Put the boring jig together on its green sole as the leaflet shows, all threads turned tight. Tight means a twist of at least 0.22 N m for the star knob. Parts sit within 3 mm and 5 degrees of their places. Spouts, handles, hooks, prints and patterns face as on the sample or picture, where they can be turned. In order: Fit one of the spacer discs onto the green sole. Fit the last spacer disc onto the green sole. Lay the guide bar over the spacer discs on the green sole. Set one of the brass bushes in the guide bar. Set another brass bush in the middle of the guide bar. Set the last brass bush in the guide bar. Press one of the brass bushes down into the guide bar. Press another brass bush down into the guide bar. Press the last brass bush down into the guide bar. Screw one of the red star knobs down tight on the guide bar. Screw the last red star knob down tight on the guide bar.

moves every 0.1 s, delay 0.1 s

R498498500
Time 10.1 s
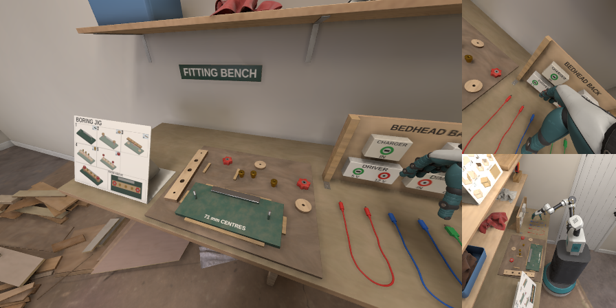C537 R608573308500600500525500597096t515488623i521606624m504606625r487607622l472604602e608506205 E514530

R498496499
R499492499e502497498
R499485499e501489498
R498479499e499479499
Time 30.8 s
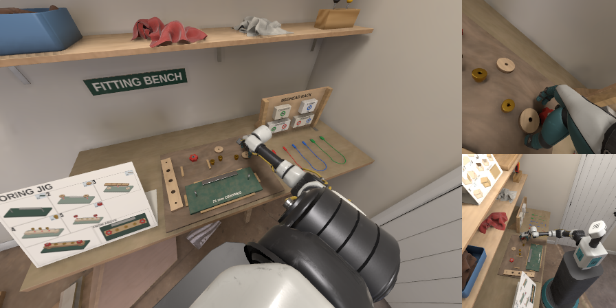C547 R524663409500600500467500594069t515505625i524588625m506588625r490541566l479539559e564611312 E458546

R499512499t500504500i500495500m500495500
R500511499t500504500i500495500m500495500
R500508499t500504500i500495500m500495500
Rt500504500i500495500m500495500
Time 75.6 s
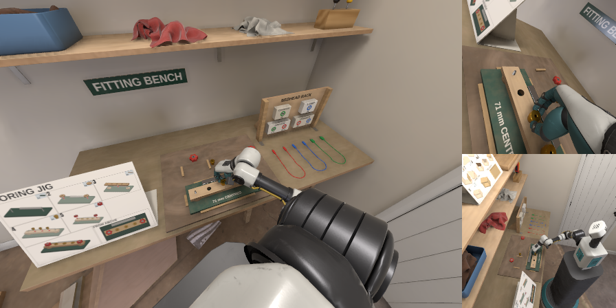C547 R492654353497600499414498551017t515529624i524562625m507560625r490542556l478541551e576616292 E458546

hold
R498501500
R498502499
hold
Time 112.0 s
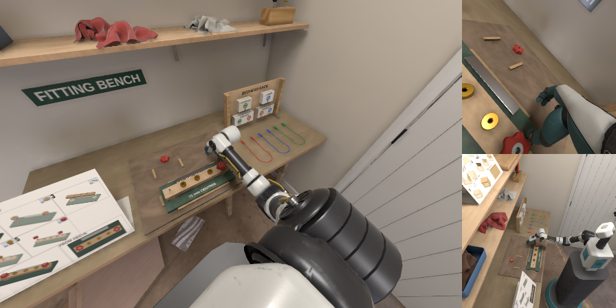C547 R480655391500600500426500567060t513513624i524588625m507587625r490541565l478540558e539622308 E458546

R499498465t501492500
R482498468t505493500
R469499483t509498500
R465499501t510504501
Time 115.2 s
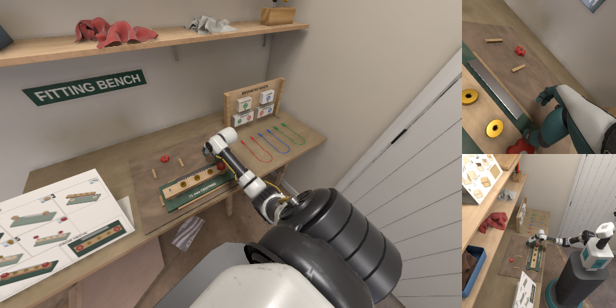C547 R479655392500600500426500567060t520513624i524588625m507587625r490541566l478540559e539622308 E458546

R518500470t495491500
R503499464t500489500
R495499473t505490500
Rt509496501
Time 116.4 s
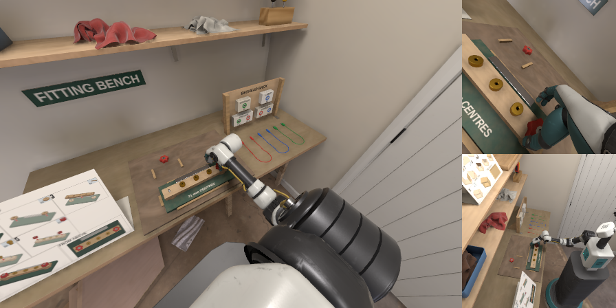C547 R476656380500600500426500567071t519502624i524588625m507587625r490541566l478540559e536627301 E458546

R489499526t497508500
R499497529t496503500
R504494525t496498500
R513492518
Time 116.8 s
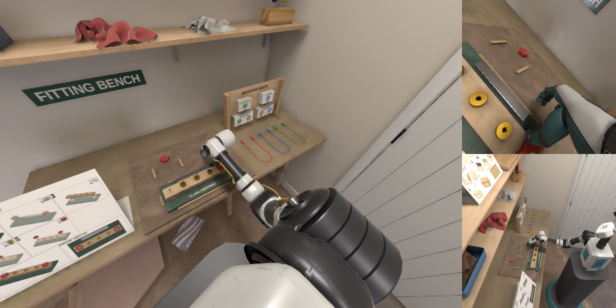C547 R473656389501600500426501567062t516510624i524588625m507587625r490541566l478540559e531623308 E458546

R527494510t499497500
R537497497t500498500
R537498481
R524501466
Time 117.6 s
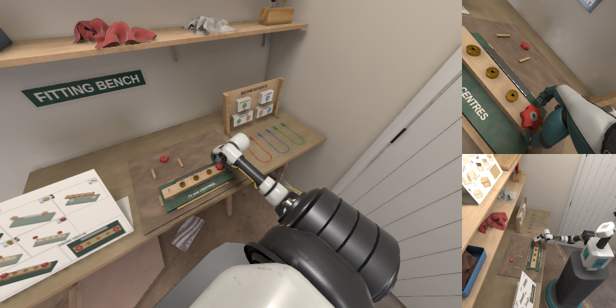C547 R486656378500600501426500567065t515507624i524588625m507587625r490541566l478540559e552624300 E458546

hold
hold
R500499500
hold
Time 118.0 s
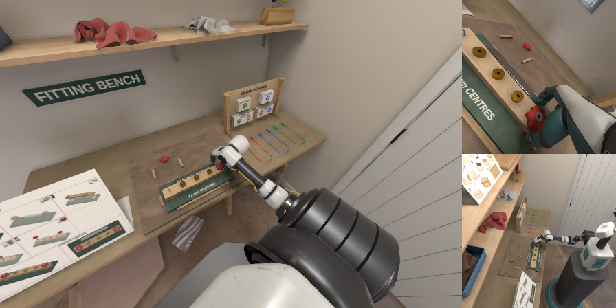C547 R487657378500600500426500567065t515507624i524588625m507587625r490541566l478540559e552624300 E458546

Rt500505500i500494500m500495500
R499498499
R500497500t500505500i500495500m500495500
R500498500t500504500i500495500m500495500
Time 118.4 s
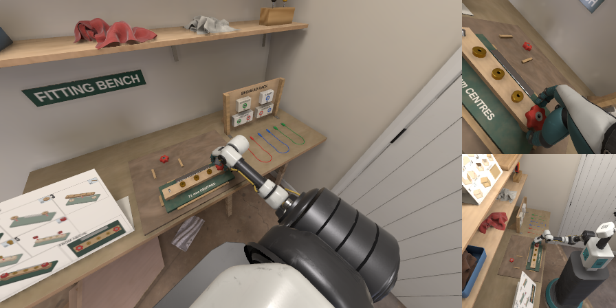C547 R487657378500600500426500567056t515511624i524582625m507582625r490541566l478540559e552624300 E458546

Rt500504500i500495500m500495500
Rt500504500i500495500m500495500
Rt500504500i500495500m500495500
Rt500504500i500495500m500495500
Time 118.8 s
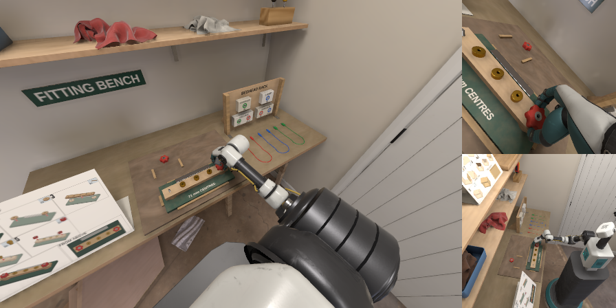C547 R487657378500600500426500567046t515515624i524576625m507576625r490541566l478540559e552624301 E458546

Rt500499500i500495500m500495500
Rt500501500i499500500m499500500
Rt501514498i499495499m500495498r500500499l501500499
Rt502529493i498489497m500489496r500500497l501500498
R500499499500505500500t503537489i498483496m500484495l501500497
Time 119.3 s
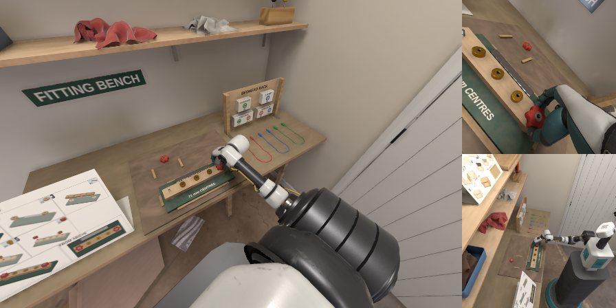C547 R487657378500600500426500567041t515517624i524573625m506574625r490541564l479540558e553624300 E458546

R499499499500513500500t503535490m499484495r500500497
R499498499500520500500t503535489i498482495m499482494r500500497l501500498
R499499499500523500500l500500498
R499499499500524500500r500500497l500500498
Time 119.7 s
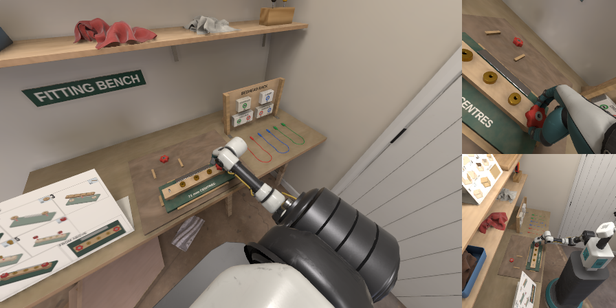C547 R487657378500600500443500582040t514518624i524573625m506574625r490540561l479540555e548627296 E458546

R499498499500524500500
R500498499500524499500i498482496r500501497l500501498
R500499499500524499500
R499499499501523499500
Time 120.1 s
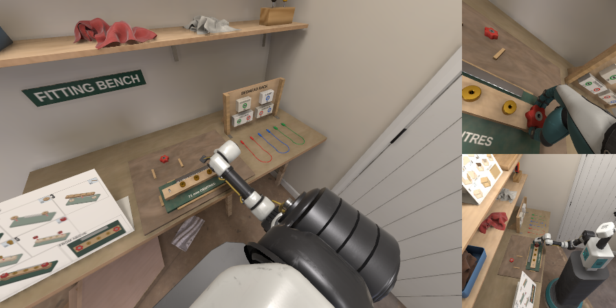C547 R487657378500600500473500596040t514518624i524573625m506574625r490541558l479541553e538631292 E458546

R499499499501523500500t505535489r499501498l500501498
R500499499500523500500
R500499499500523500500
R500499499500523499500
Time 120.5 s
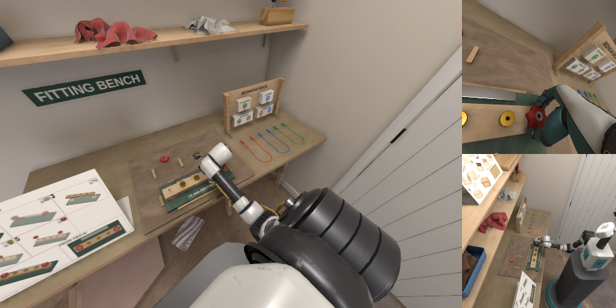C547 R487657378500600500504500600040t512518624i524572625m507574625r490542556l478542551e528632289 E458546

R500499499500524499500t508535489r500501500
R500499499500524500500
R500498498500524500500
R500498498500520500500
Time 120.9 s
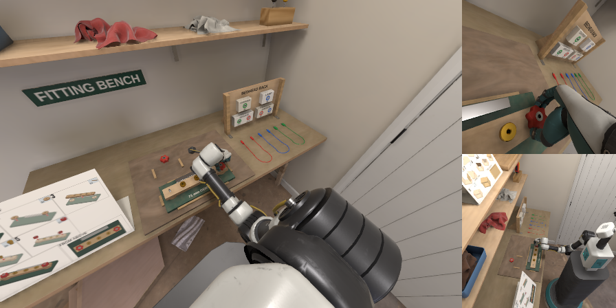C547 R487657378500600500535500594040t511518624i524572625m507575625r490543556l478542551e520631290 E458546

R500498498500515500500t511535489
R500498498500511500500
R500498498499509500500t514535489m498480493
R500498498500497500500
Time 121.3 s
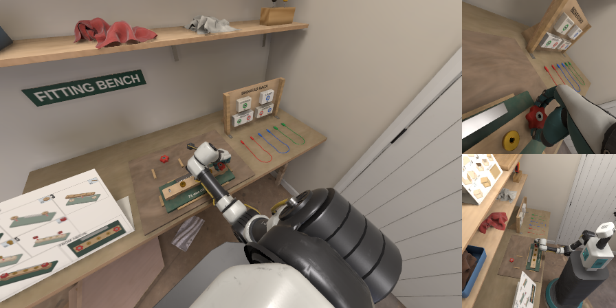C547 R487657378500600500550500587040t509519624i525572625m507575625r490543556l478542551e516630291 E458546

hold
Rt514535489
hold
hold
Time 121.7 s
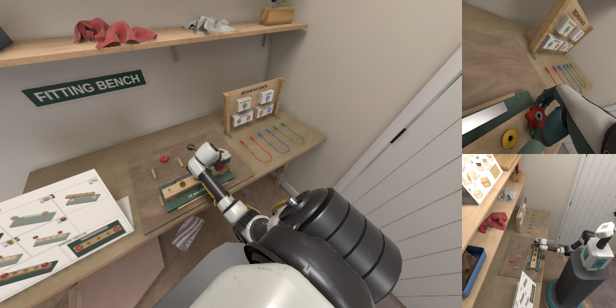C547 R487657378500600501545499589040t512518624i525572625m505574625r490543556l478542551e517631290 E458546

R499497499t507519496i498491498m500490497
Rt499500500i500500501m500499500
R499496499t500498500i500502500m500502500
R499495499t500496500i500504500m500504500
R499490499t502490500i499510499m500510500r500499502l500499501
R500483499t502484499i499517499m501518499r500499504l501497503
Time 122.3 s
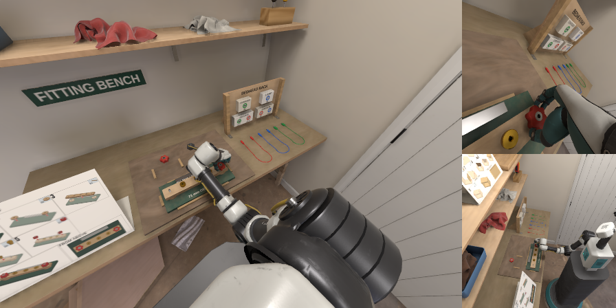C547 R487656378500600501545500589047t512515624i525576626m505578625r490543556l478541551e517630291 E458546

R501476504500498500500t502489500i499513500m501512500l501498505
R503472511499495500500t502495500m501504500r500499506
R505472524499489500500i500501500l500500502
R507475536500484500500t501501500i500499500r500499505l500501503
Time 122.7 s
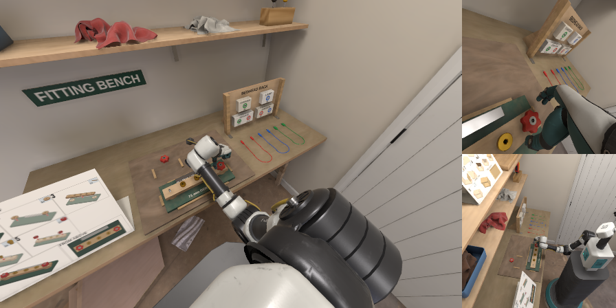C547 R487647382500600500541500591074t515502624i524591626m506591625r490541562l479539556e518628298 E458546

R509481543500481500500r500500502
R509487544500480500500r500500502l500500502
R509492544501480500500l500500501
R509496544501480500500
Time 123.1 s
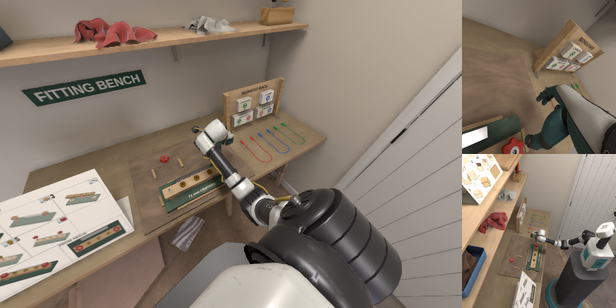C547 R491641399500600499516501599072t515503624i524590626m506590625r490541566l478540558e525621311 E458546

R509500543501480500500l501500501
R509504542501480500500
R508507537501483501500
R506510530501486501500
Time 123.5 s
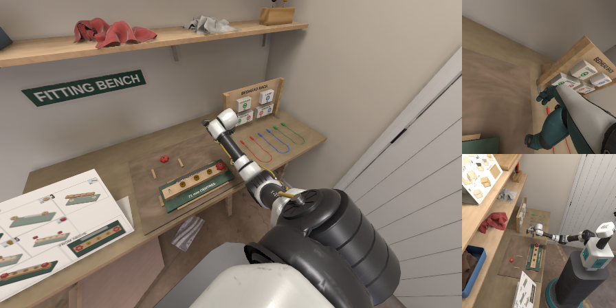C547 R494642416501600499489501599072t515503624i524590626m506590625r490541566l479539559e528612322 E458546

R504511519501491500500
R502510510501495500500
R501506503
hold
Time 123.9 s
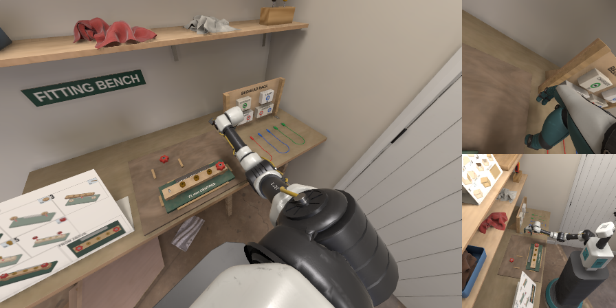C547 R496646424500600500477500597072t515503624i524590626m506590625r490541566l479539559e527609325 E458546

R500499498
hold
hold
hold
hold
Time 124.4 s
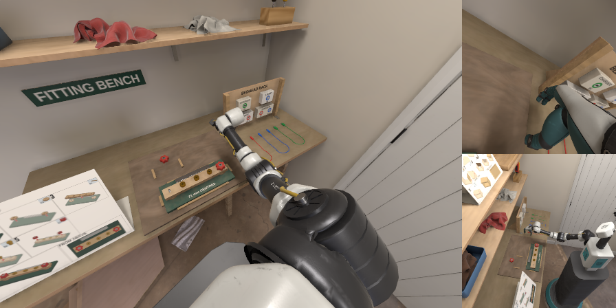C547 R496647424500600500477500597072t515503624i524590626m506590625r490541566l479539559e527609325 E458546

R500497498
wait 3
B500500501
B500500508
B500500521
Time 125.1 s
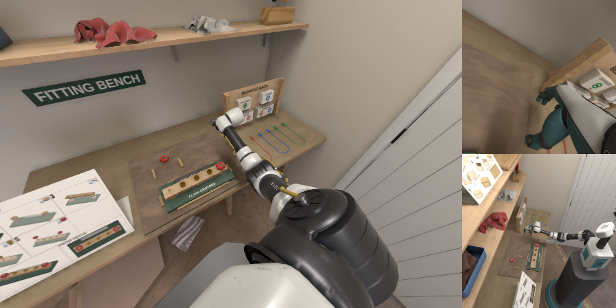C547 R496647424500600500477500597072t515503624i524590626m506590625r490541566l479539559e527609325 E458546

B500499535
B500499548
B501499559
B501499566
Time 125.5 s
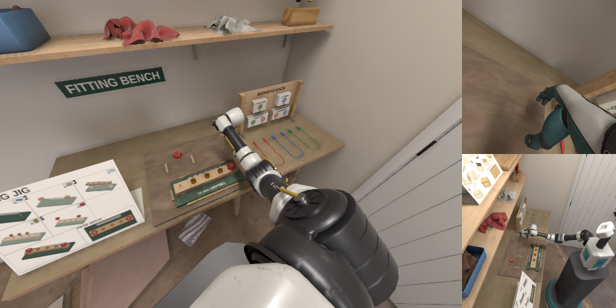C547 R496647424500600500477500597072t515503624i524590626m506590625r490541566l479539559e527609325 E458546

B500498570
R500498498 B500498571
B501499569
B501499563
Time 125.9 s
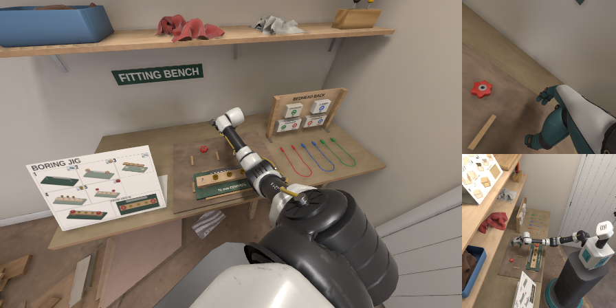C547 R496647424500600500477500597072t515503624i524590626m506590625r490541566l479539559e527609324 E458546

B500499554
B500499542
B500500529
B500500514
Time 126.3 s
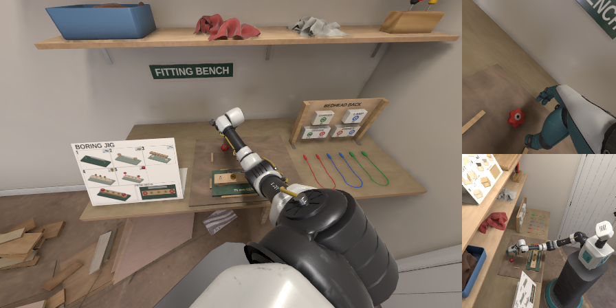C547 R496647424500600500477500597072t515503624i524590626m506590625r490541566l479539559e528609324 E458546

hold
hold
hold
hold
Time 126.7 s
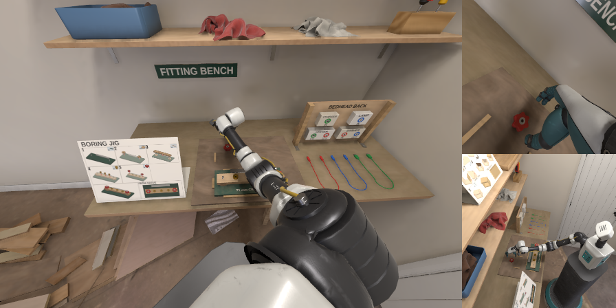C547 R496647424500600500477500597072t515503624i524590626m506590625r490541566l479539559e527609325 E458546

hold
R499509499t500504500i500498500m500498500
R499520499t500506500i500496500m500495500
R499529499500499500500t500506500i500496500
R499530500t500506500i500496500m500495500
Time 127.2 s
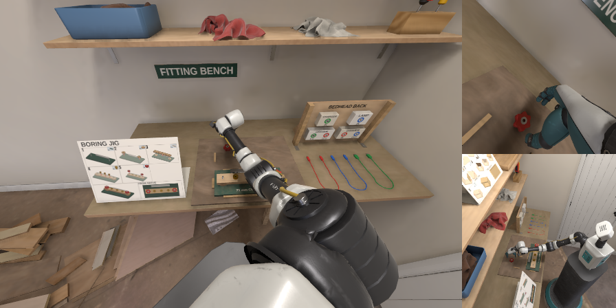C547 R496652424500600500477500597065t515507624i524587626m506587625r490541566l479539559e526609324 E458546

R499529499t500505500i500495500m500495500
R499526499t500505500i500495500m500495500
R499520499t500504500i500495500m500495500
R499515498t500504500i500495500m500495500
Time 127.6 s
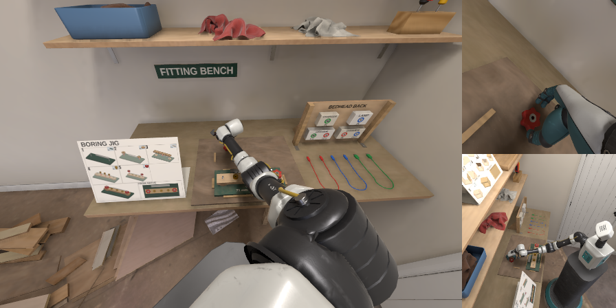C547 R496664425500600500477500597053t515513624i524582626m506581625r490541566l479539559e522609324 E458546

R500508498t500504500i500495500m500495500
Ri500495500m500495500
Rt500504500i500495500m500495500
Rt500499500i500494500m501500500
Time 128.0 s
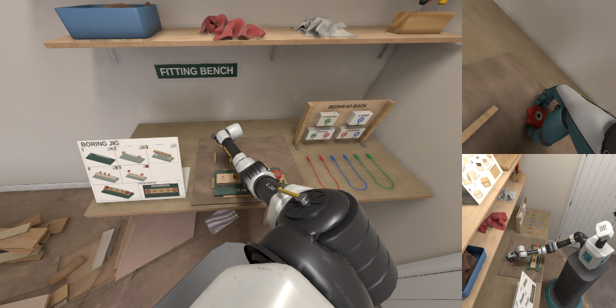C547 R495668425500600500476500597045t515516624i524576626m506576626r490541566l479539559e522609324 E458546

Rt500508499i499497499m500497499r500500499
R500497498t501517497i499494498m500493497r500500497l500500497
R500493498t502525495i499491498m500489497
R500488497500499500500i499489498r500500497
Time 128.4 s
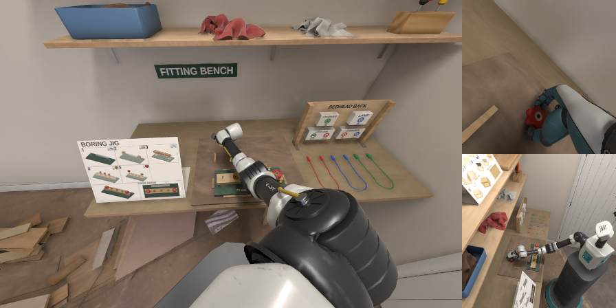C547 R495668424500600500477500597042t515518624i524575625m506575625r490540564l479540558e522609323 E458546

R500480492500497500500i499488498m500488497r500500497l501501498
R499473485500495500500l501501498
R498468474500491500500i498488498r500500497l501501498
R498467464500486500500r500500497l500500498
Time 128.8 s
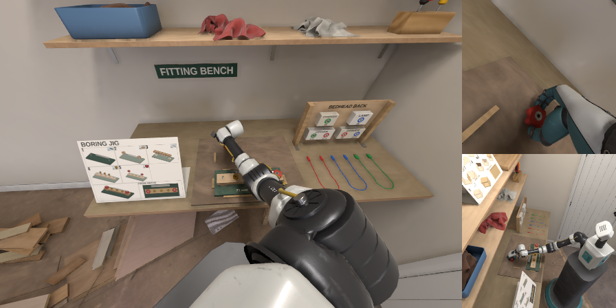C547 R495662422500600500473500596041t515518624i525574625m506574625r490540561l479540555e526612322 E458546

R497473456500483500500
R497477453500481500500t501523495r500501497l500500498
R496483452499481500500
R496486452499481500500
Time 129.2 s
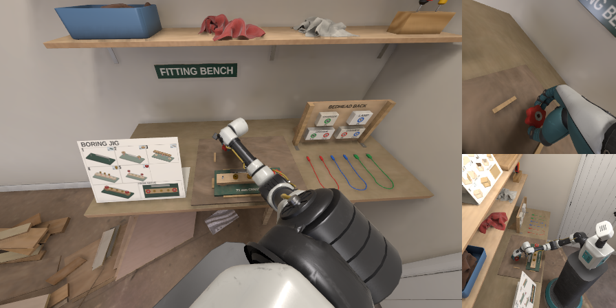C547 R494650404500600501451499587041t515518624i524574625m506574625r490541558l479541552e545618313 E458546

R496489452499481500500t502523495r500501499l500501499
R496491452499480500500
R496494452499480500500
R496497452499481500500m500489497r499501499
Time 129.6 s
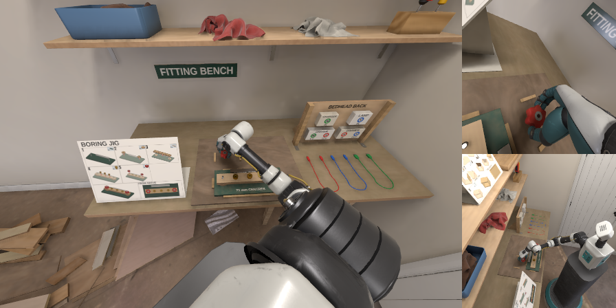C547 R493646386501600501430500571041t515518624i524574625m506574625r490542557l478542551e560617308 E458546

R496499453499481500500
R496502455499482501500
R496505461499484501500
R497508468499487500500
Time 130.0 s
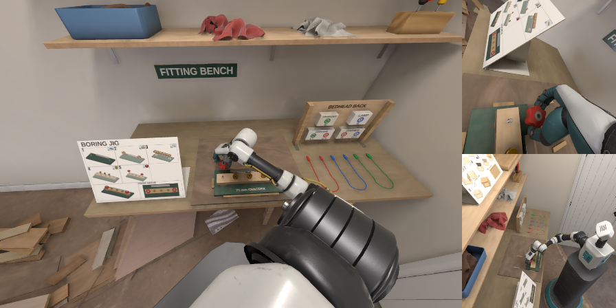C547 R491646370500600501416500554041t515518624i524574625m506574625r490543556l478542551e569614304 E458546

R498508480500492500500
R498507490500496500500
R498504496
hold
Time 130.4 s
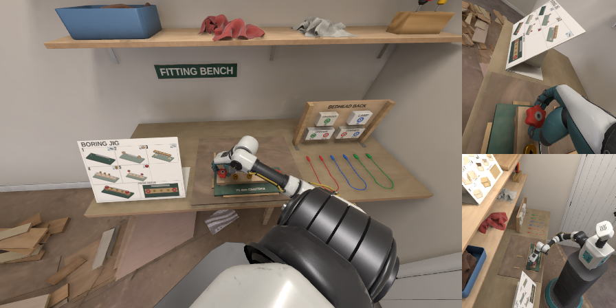C547 R491650361500600501409500542041t515518624i524574625m506574625r490543556l478542551e573614300 E458546

R499500500499500500500
hold
hold
hold
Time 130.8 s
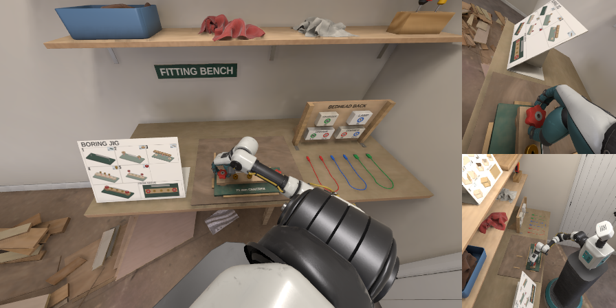C547 R491651361500600500409500542041t515518624i524574625m506574625r490543556l478542551e573614300 E458546

R499501500
R498502500
R498503499
R499503499
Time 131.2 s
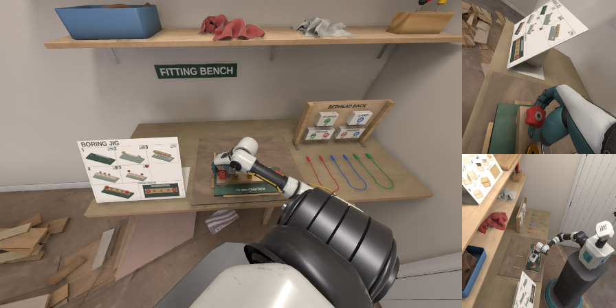C547 R490652361500600500409500542041t515518624i524574625m506574625r490543556l478542551e572615300 E458546

R499505499
R499505500
R499505500
R499504499
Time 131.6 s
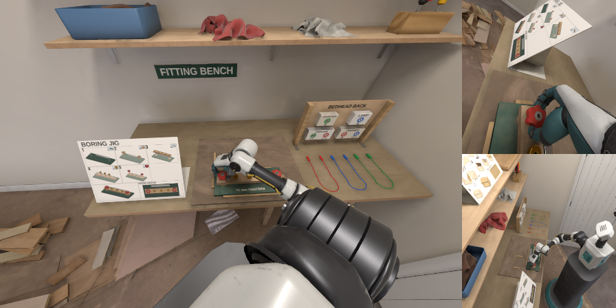C547 R491654361500600500409500542041t515518624i524574625m506574625r490543556l478542551e571616299 E458546

R499504499
R499503499
hold
hold
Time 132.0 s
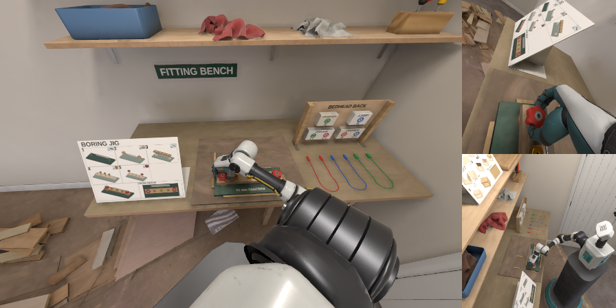C547 R490655361500600500409500542041t515518624i524574625m506574625r490543556l478542551e570617298 E458546

R498500500t501513498i499493499m500494498
R496500501501500500500t500501500i500499500m500499500
R494500502t500498500i500502500m500502500
R490500501t500497500i500505500m500505500
R478497496t500494500i500510500m500510500r500499502l500499501
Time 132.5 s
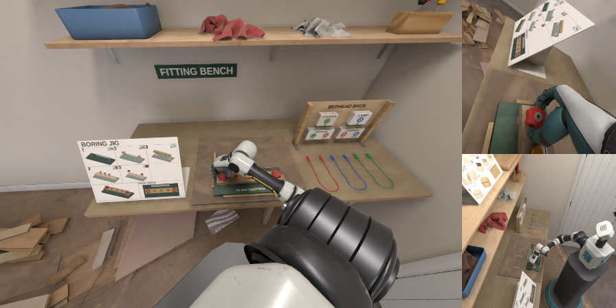C547 R489656362500600501409500542047t515513624i524575625m506575625r490543556l478542551e567620297 E458546

R466495492t500493500i500511500m500511500r500499504
R461495499t501498500m500508500l501498505
R465496512t500504500r500499506l501499504
R480497526t496507500
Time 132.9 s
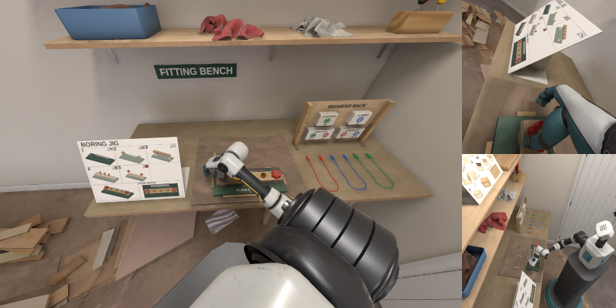C547 R480655360500600500409500542072t519499624i524586625m506586625r490541559l478540553e552627294 E458546

R497498534t493507500r500499505l500500502
R517499530t489505500r500500502
R530500518t489500500r500500502l500500502
R533500497t493496500
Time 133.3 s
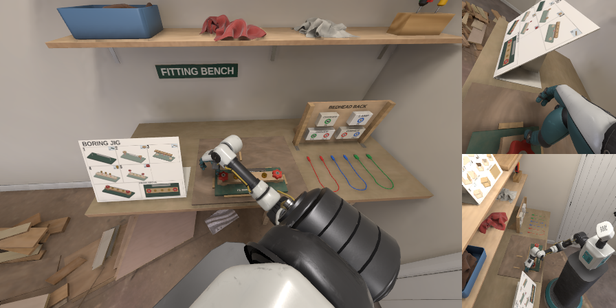C547 R479654371500600500409500542060t515512624i524587625m506587625r490540565l478540557e552624302 E458546

R525499479t497494500l500500502
R508498468t501496500
R491498465t505496500
R474498475t509499501
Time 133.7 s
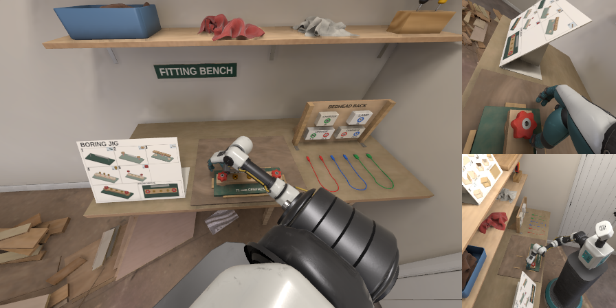C547 R486655364500600501409500542069t505502623i524587625m506587625r490540566l478540559e561623296 E458546

R465498491t512505501
R467498512t507510501
R478499527t501511500
R498499534t498510500
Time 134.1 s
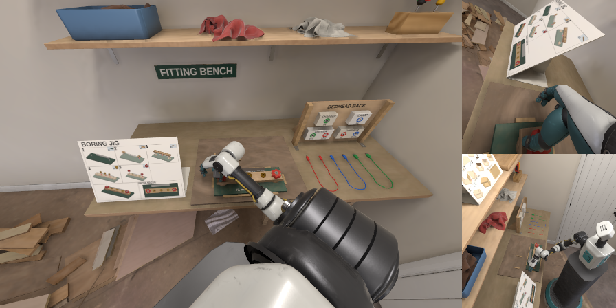C547 R477655361500600501409500542071t520500624i524587625m506587625r490540566l478540559e548629295 E458546

R516499531t494506500
R529499516t493501500
R533499498t493496500
R524499479t495492500
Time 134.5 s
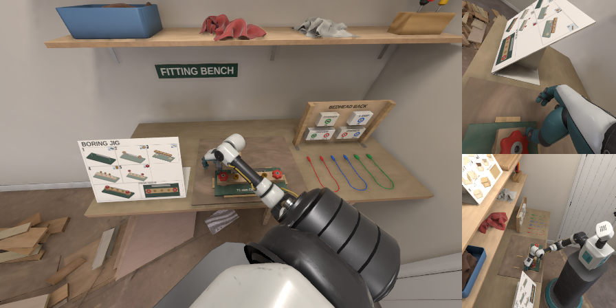C547 R482655371500600501409500542056t515516624i524587625m506587625r490540566l478540559e556622301 E458546

R510499467t499489501
R490499465t504490501
R475499473t511496501
R466498491t513504501
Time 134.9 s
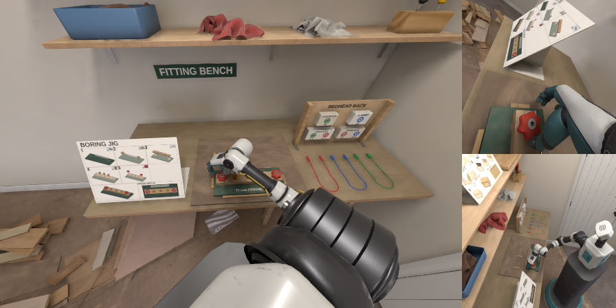C547 R484655361500600501409500542075t507497623i524587625m506587625r490540566l478540559e557625294 E458546

R466498511t508509501
R480499528t502510501
R497500535t498509501
R517500530t494506500
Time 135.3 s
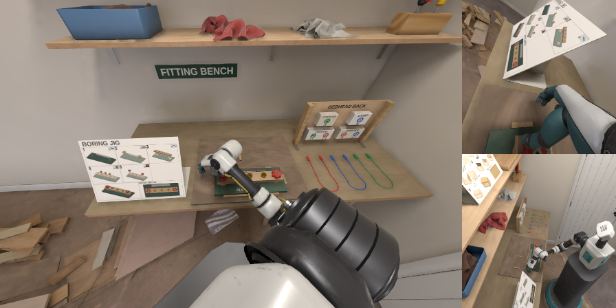C547 R476655366500600500409500542066t524506625i524587625m506587625r490540566l478540559e546627299 E458546

R529500517t492501500
R532499497t492496499
R525499479t495491500
R509499467t499489500
